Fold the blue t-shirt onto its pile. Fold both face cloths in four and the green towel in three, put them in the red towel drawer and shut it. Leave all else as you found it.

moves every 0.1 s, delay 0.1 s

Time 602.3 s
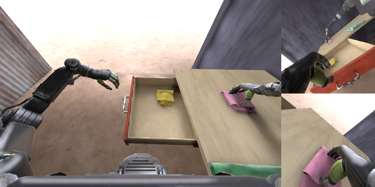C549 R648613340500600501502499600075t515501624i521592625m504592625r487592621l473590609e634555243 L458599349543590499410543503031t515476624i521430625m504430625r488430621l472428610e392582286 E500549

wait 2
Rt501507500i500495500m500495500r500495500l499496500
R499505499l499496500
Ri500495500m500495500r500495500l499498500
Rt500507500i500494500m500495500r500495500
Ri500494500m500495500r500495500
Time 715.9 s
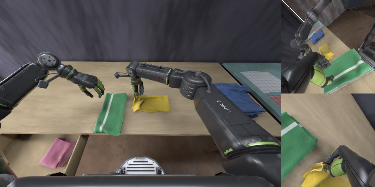C549 R493629357511587452501549587002t509534625i522549625m507553627r487547622l473549609e548563313 L439597330506600500400506500031t515476624i521430625m504430625r488430621l472428610e378569271 E500549

R496504507499504501500
R497503505
R498502503500502500500
hold
hold
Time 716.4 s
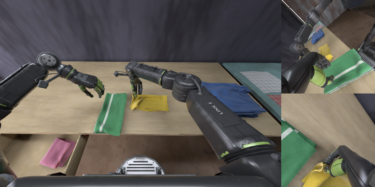C549 R491631360507586450505550587002t509534625i522549625m507554627r487547622l473549609e543564312 L439597330507600500400507500031t515476624i521430625m504430625r488430621l472428610e378569271 E500549

hold
Rt510536485i498485493m498488494r500502500l499502500
Rt508519493i499499499m497498497r500508500l499505500
R501499499t507499498i500514500m497510498r499517501l499517501
Rt507491500i501519500r500521501l500519500
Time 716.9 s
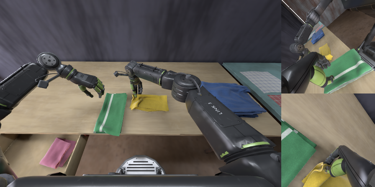C549 R491631360508586450505550587009t512535624i521557626m505560625r487559622l471560610e543564312 L439597330507600500400507500031t515476624i521430625m504430625r488430621l472428610e378569271 E500549

Rt507487500i500517499m499513499r500513500l501513500
Rm499509500r501506499l501507499
Rt500497500i500503500m500505500
Ri500499500l500502500
Rm500499500
hold
